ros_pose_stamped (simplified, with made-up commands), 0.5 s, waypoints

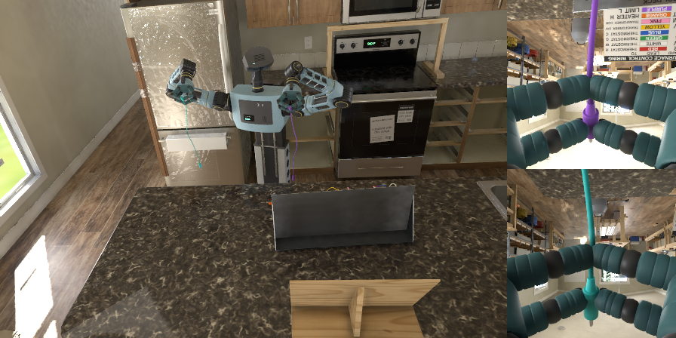R 461 -234 485, 79 21 -58, -26 97 0, 0, tips 19 -4 108, 19 6 108, -19 9 107, -19 -10 107. L 462 305 482, 81 13 -57, -17 99 -1, 0, tips 19 4 107, 19 -6 108, -19 -9 108, -19 9 107. Base. Camera 1875 724 1146, -77 -34 -54, -35 93 -8
right_pose: {position: {x: 0.4608, y: -0.2336, z: 0.4847}, orientation: {x: -0.116, y: 0.881, z: 0.060, w: 0.455}}
right_gripper: {position: 0.0000}
right_thumb: {thumb_x: 0.0186, thumb_y: -0.0043, thumb_z: 0.1076}
right_index: {index_x: 0.0186, index_y: 0.0060, index_z: 0.1084}
right_middle: {middle_x: -0.0186, middle_y: 0.0094, middle_z: 0.1068}
right_ring: {ring_x: -0.0186, ring_y: -0.0104, ring_z: 0.1070}
left_pose: {position: {x: 0.4617, y: 0.3054, z: 0.4822}, orientation: {x: -0.077, y: 0.883, z: 0.035, w: 0.461}}
left_gripper: {position: 0.0000}
left_thumb: {thumb_x: 0.0186, thumb_y: 0.0039, thumb_z: 0.1074}
left_index: {index_x: 0.0186, index_y: -0.0056, index_z: 0.1078}
left_middle: {middle_x: -0.0186, middle_y: -0.0095, middle_z: 0.1076}
left_ring: {ring_x: -0.0186, ring_y: 0.0089, ring_z: 0.1070}
base: {forward: 0.0000, left: 0.0000, turn_left: 0.000}

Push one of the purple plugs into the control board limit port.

right_pose: {position: {x: 0.4605, y: -0.2338, z: 0.4848}, orientation: {x: -0.116, y: 0.881, z: 0.060, w: 0.455}}
right_gripper: {position: 0.0003}
right_thumb: {thumb_x: 0.0186, thumb_y: 0.0077, thumb_z: 0.0968}
right_index: {index_x: 0.0186, index_y: -0.0134, index_z: 0.0887}
right_middle: {middle_x: -0.0186, middle_y: -0.0081, middle_z: 0.0905}
right_ring: {ring_x: -0.0186, ring_y: 0.0073, ring_z: 0.0913}
left_pose: {position: {x: 0.4615, y: 0.3052, z: 0.4824}, orientation: {x: -0.078, y: 0.883, z: 0.035, w: 0.461}}
left_thumb: {thumb_x: 0.0186, thumb_y: -0.0089, thumb_z: 0.0962}
left_index: {index_x: 0.0186, index_y: 0.0134, index_z: 0.0896}
left_middle: {middle_x: -0.0186, middle_y: 0.0086, middle_z: 0.0905}
left_ring: {ring_x: -0.0186, ring_y: -0.0078, ring_z: 0.0912}
base: {forward: 0.0221, left: 0.0059, turn_left: 0.000}
